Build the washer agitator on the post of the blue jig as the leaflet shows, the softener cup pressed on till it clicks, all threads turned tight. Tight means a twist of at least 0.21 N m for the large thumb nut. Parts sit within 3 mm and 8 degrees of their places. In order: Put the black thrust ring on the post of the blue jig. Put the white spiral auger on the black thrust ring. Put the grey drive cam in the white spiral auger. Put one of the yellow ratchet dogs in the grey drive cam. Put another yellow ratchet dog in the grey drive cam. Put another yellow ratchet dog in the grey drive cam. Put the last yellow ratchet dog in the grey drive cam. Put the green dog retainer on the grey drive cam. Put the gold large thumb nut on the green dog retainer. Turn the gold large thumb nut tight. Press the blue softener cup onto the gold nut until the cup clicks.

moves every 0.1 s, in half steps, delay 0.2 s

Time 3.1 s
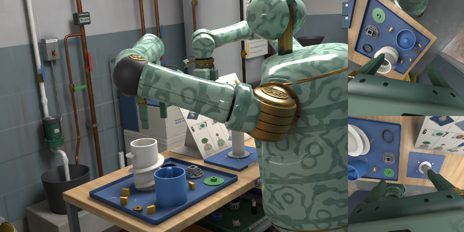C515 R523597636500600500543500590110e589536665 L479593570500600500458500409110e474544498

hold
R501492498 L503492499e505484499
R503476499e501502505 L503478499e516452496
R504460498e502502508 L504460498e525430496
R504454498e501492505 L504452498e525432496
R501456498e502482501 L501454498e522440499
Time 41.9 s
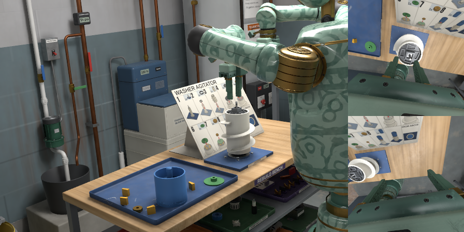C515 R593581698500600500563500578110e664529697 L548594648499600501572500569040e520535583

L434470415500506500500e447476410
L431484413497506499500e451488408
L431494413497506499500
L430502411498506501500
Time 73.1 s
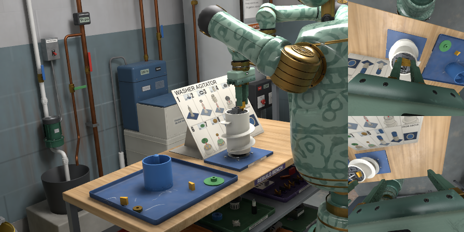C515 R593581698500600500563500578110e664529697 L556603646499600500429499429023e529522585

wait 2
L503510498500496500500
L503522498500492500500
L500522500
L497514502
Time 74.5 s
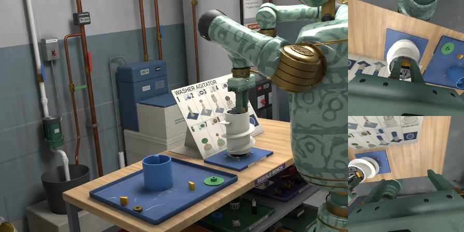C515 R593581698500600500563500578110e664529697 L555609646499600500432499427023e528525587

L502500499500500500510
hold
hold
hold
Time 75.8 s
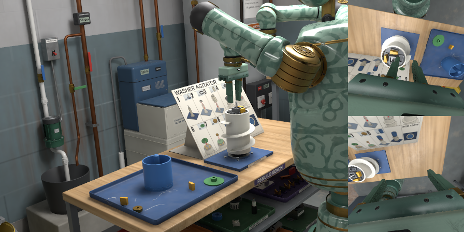C515 R593581698500600500563500578110e665529697 L545598639499600500424499435033e520519576

L416522439498524501500
L416528439498524501500
L416530439498524501500
L417532438498524501500
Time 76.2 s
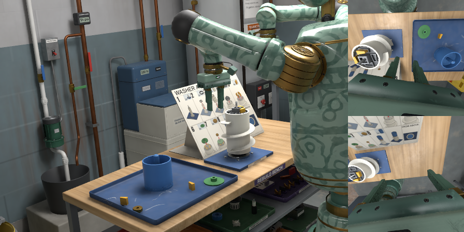C515 R593581698500600500563500578110e665529697 L527601625499600500413500450036e507524560

L418534440500524500500
L419534442500524500500
L419536442499524503500
L419538442499524503503
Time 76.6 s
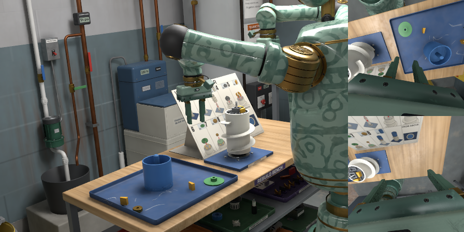C515 R593581698500600500563500578110e665529697 L509608612500600500405500467036e499532543

L419538442500524500500
L420538444500524500500e495528450
L420540444498524501500e497530458
L420542444499524503500e499534457
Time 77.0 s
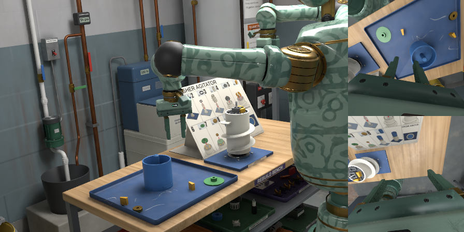C515 R593581698500600500563500578110e665529697 L491617599500600500401500486039e496542529

L422544443501524502500e500536463
L422544443500524500500e501536472
L423546444500524500500e503530480
L424550446501524502500
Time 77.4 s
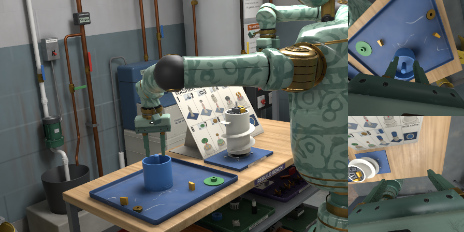C515 R592581698500600500563500578110e665529697 L474626586500600500400500504039e496549521

L425548448501524502500
L434548452501522502500
L447544463501518502500
L464534477499512503500
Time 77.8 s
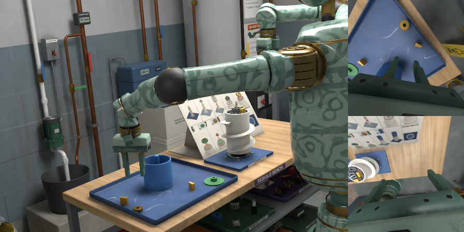C515 R593581698500600500563500578110e665529697 L457637573501600500403500523039e496556518

L482520487499508503500
L495510498501504502500
L498504501
L500502500
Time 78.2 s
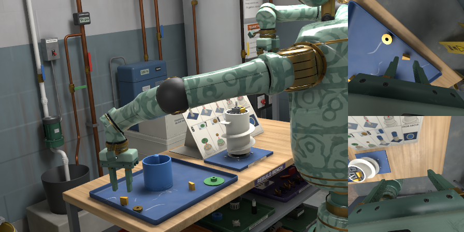C515 R592581698500600500563500578110e665529697 L449645567500600500405500533039e496562520

hold
hold
hold
L501520502
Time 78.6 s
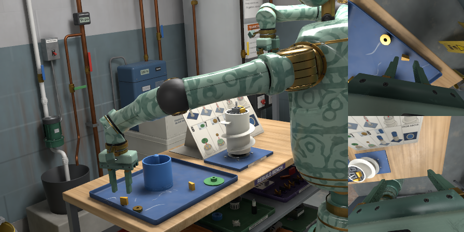C515 R592581698500600500563500578110e664529697 L449646567500600500406500533039e496562520

L501538502
L501534502
L503522501
L502510499
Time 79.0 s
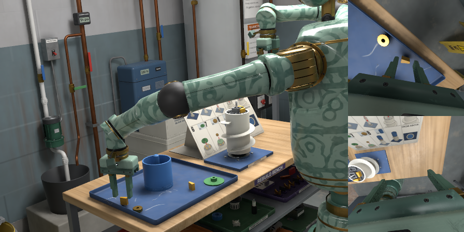C515 R592581698500600500563500578110e664529697 L449651567500600500406500533039e497565522

L499504498
L500500500
hold
hold
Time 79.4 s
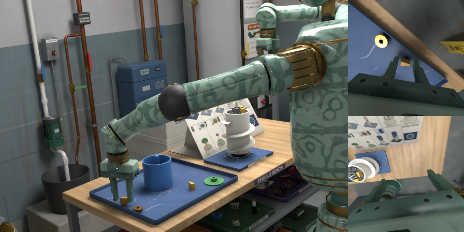C515 R593581698500600500563500578110e664529697 L449653567500600500406500533039e497567523

L500498500500498500461
hold
L502500499500500500500
hold
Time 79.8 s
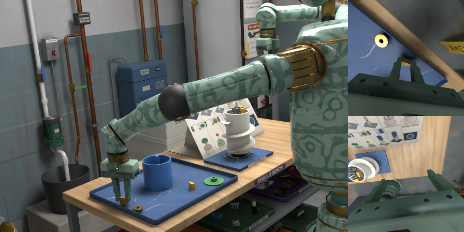C515 R593581698500600500563500578110e664529697 L449653567500600500405500532023e497567523

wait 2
L499482498
L502462499
L512440509500504500500
L525426520500506500500e494454485
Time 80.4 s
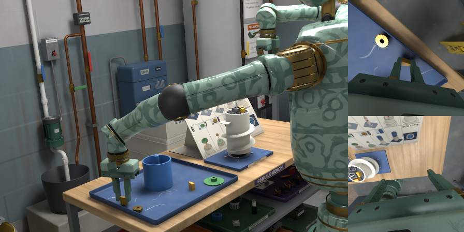C515 R592581698500600500563500578110e664529697 L449652567499600500405499533023e497566522

L543424531499508498500
L558430543499510498500
L566438552500510500500
L572442556499510498500
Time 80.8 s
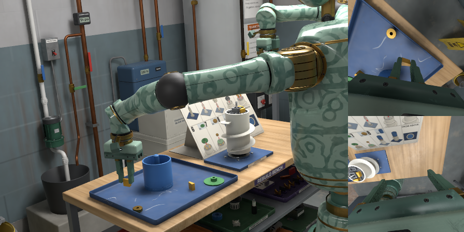C515 R593581698500600500563500578110e664529697 L454637571499600500407499536023e496557518

L575448557499510498500
L577452560499510498500
L577456560499508498500e499468535
L578458562500510500500e499468544
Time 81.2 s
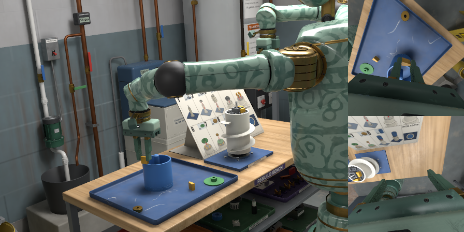C515 R592581698500600500563500578110e664529697 L469625583499600500410499543023e496550519

L581462563502510499500e501472543
L580464561501510497500
L580464561499510498500
L580466561500510500500
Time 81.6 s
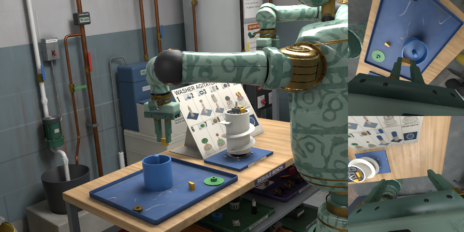C515 R593581698500600500563500578110e664529697 L486616597499600500413499549023e496544528

L583468562500510500500
L584470563500510500500
L581470563502510499500
L581472563502510499500
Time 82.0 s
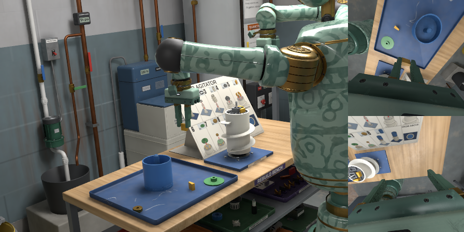C515 R592581698500600500563500578110e664529697 L503608611499600500417499556023e497538541

L580476561500508500500
L583476562500508500500
L584478563502510499500
L584482563502510499500
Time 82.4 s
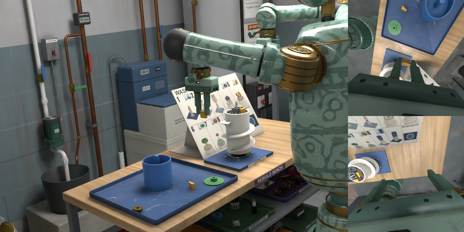C515 R592581698500600500563500578110e664529697 L520603625499600500421499561023e503534557

L584486563502510499500
L577494560500510500500e554498568
L555514540e541504548
L525528520502502499500
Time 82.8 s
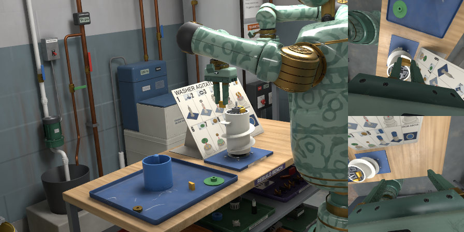C515 R593581698500600500563500578110e664529697 L538599640499600500426499567023e513531574

L507522505
L500508500
hold
hold
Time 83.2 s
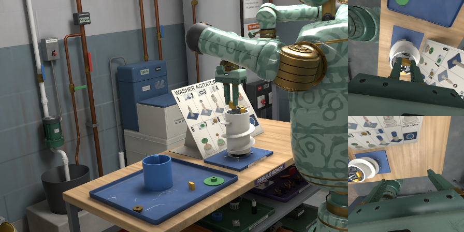C515 R593581698500600500563500578110e664529697 L546602646499600500428500569023e518533581

hold
hold
hold
hold
L500510496500498500500
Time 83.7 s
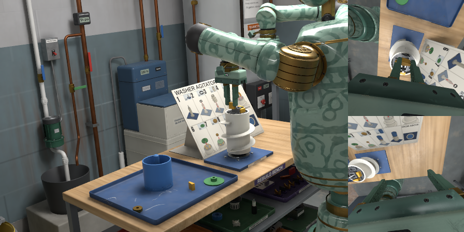C515 R592581698500600500563500578110e665529697 L546603646499600500428500569023e518533581

L501520493500496500500
L503520496500496500500
L502514503
L502514503
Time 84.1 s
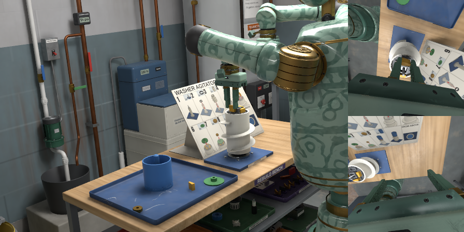C515 R593581698500600500563500578110e665529697 L546606645499600500426500568023e518535581

L502516499
L501514497
hold
hold
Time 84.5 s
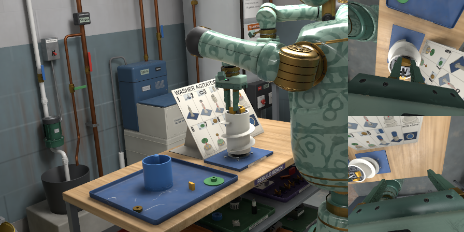C515 R593581698500600500563500578110e664529697 L546607646499600501426499567023e518536582

L502510499
L501504497
L502502499
hold
L503504496
L502506495
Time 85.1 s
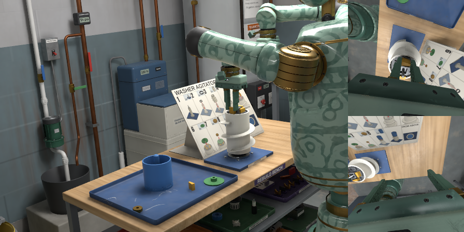C515 R593581698500600500563500578110e664529697 L546607646499600500426499567023e518536582

L500506496500500500500
L497506499
hold
L497504502
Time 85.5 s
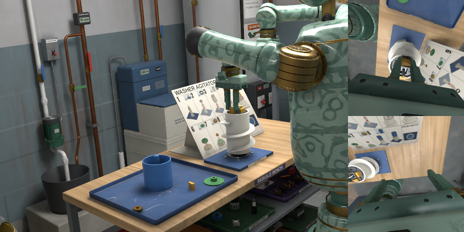C515 R593581698500600500563500578110e665529697 L546607646499600501426499567023e518536581

L497506502
L499506503
L503506501
L504506500
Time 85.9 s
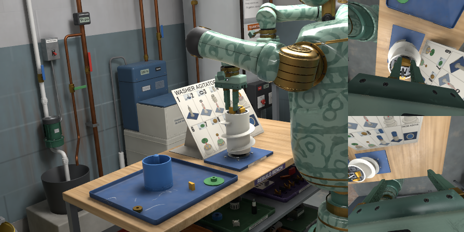C515 R593581698500600500563500578110e664529697 L546607646499600500426499567023e518536582

L505506502
L506506499
L505504497
L501500497
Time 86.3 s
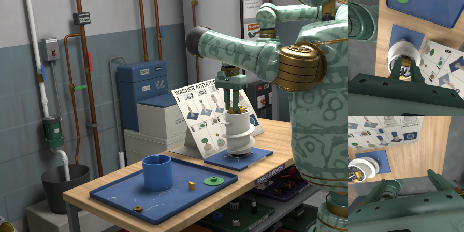C515 R592581698500600500563500578110e664529697 L546607646499600500426499567023e518536582

L500502500
L500504500
L500506500499500498500
L502506499
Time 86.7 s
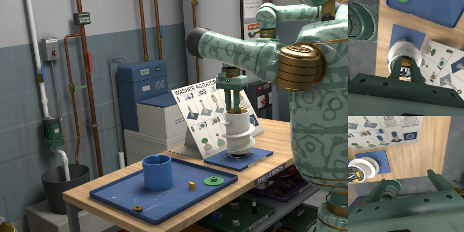C515 R593581698500600500563500578110e665529697 L546608646499600500426499567023e518537582

L502504499
L501506497
L501508497497500499500
hold
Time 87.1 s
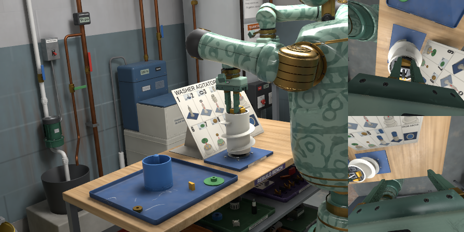C515 R593581698500600500563500578110e664529697 L546609646500600500426500567023e518537582

L502508499499500498500
hold
L502506499
hold
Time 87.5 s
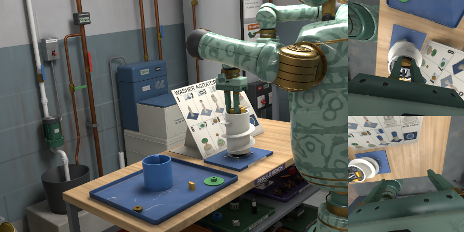C515 R593581698500600500563500578110e664529697 L546609646500600499426501567023e518538582

L501506497
L500500500500500500500
hold
hold
hold
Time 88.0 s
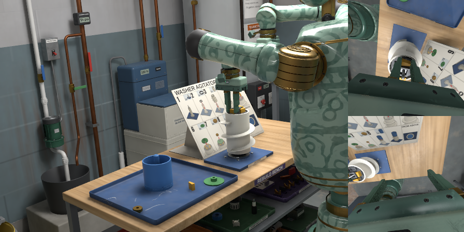C515 R593581698500600500563500578110e664529697 L546609646500600500426501567023e518538582

hold
L502500499500500500510
hold
hold
hold
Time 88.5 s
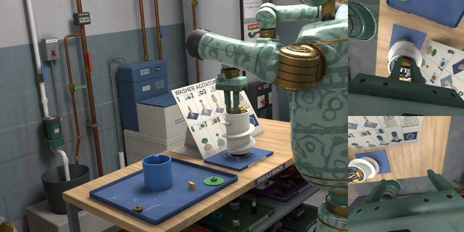C515 R593581698500600500563500578110e665529697 L546609646500600500426501567033e518538582

L500490500
L499472498
L490468487
L471484461500504500500
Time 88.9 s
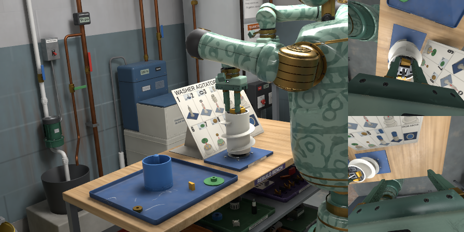C515 R593581698500600500563500578110e664529697 L546608646500600499426501567033e518537582

L454504439500506500500
L443524427500508500500
L441538423500510500503
L443544422500508500500
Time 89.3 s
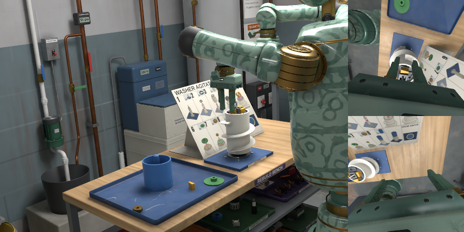C515 R593581698500600500563500578110e665529697 L539606637500600500428500569033e512535575

L443548422498508501500
L441550423498510501500
L443548427500508500500
L444552424500508500500
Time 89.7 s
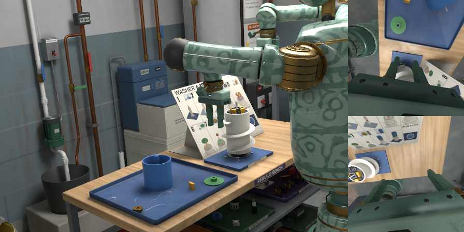C515 R593581698500600500563500578110e665529697 L527616620500600500433500574036e501541557

L445554426499508503503
L446554427499508503500
L447556429498510501500
L447560429500510500500
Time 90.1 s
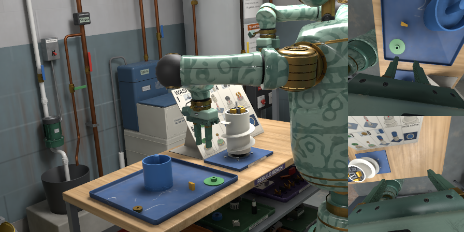C515 R593581698500600500563500578110e665529697 L515628603500600500438500579039e496549539

L453558437500508500500e502526442
L463550450499506503500
L474538466499504503500
L488526482500502500500
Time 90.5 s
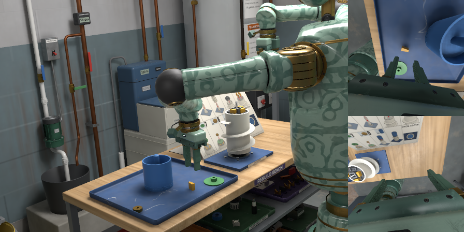C515 R592581698500600500563500578110e665529697 L504641588500600500444500583039e496557524

L494512494
L499506498
hold
hold
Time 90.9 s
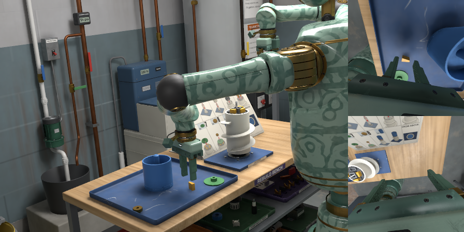C515 R592581698500600500563500578110e665529697 L502646585500600500445500584039e496560520

hold
L505520504501498502500
L507538505501494502500
L505534504
L501518502
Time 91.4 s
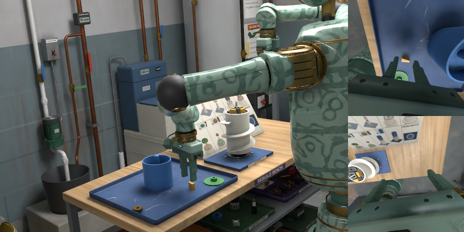C515 R593581698500600500563500578110e664529697 L502648585499600500444500583039e496561521

L502510499
hold
L500500500
hold
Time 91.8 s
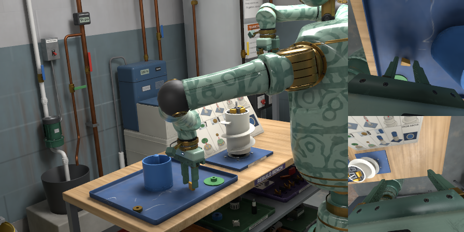C515 R592581698500600500563500578110e664529697 L503653586499600500443499582039e497564522

L500500500500500500461
hold
hold
hold
hold
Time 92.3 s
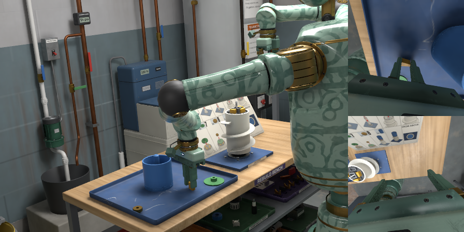C515 R593581698500600500563500578110e664529697 L503653586499600500443499582023e497564523

hold
L502480499
L503462501500502500500
L511446515500510500500
L522438531500522500500
L531432547499530498500
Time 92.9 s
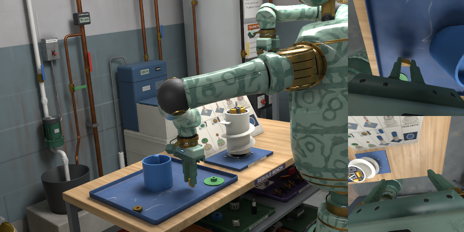C515 R592581698500600500563500578110e664529697 L503649586499600500443499582023e496562522

L536432553499534498500
L538434556500536500500
L539438558498538501500
L539438561500538500500
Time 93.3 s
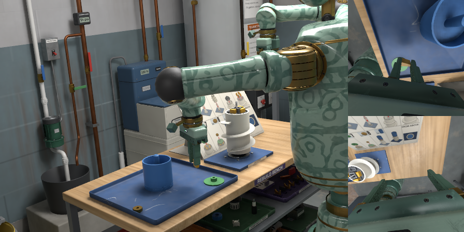C515 R593581698500600500563500578110e664529697 L508635595500600501461499592023e495555529

L541438562500536500500
L541440562500536500500
L541442562500536500500
L542442563500536500500
